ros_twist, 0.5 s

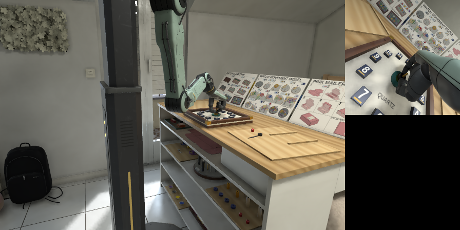R 533 301 41, 6 -2 -100, 99 15 5, 7, tips 23 38 128, 24 72 130, 8 54 76, -13 51 67. Base. Camera -231 -804 371, 37 90 -25, 93 -38 0

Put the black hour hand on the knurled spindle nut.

twist: {linear: {x: 0.000, y: 0.000, z: -0.002}, angular: {x: 0.00, y: 0.00, z: 0.00}}
gripper: {position: 0.010}
thumb: {thumb_x: -0.001, thumb_y: -0.017, thumb_z: 0.003}
index: {index_x: -0.002, index_y: 0.018, index_z: 0.006}
middle: {middle_x: 0.000, middle_y: 0.000, middle_z: 0.000}
ring: {ring_x: 0.000, ring_y: 0.000, ring_z: 0.000}
cmd_vel: {linear: {x: 0.000, y: 0.000}, angular: {z: 0.000}}
